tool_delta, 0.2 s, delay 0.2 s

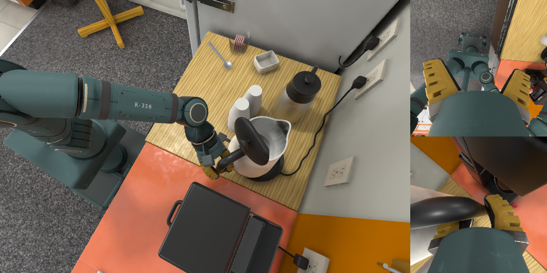R 15 595 98, 38 72 -58, -89 12 -44, 22. L -407 310 571, 0 100 0, 88 0 -48, 87. Camera 814, -5 95 31, 100 5 0

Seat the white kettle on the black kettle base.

R485463563517497488481 L499499500500500500501
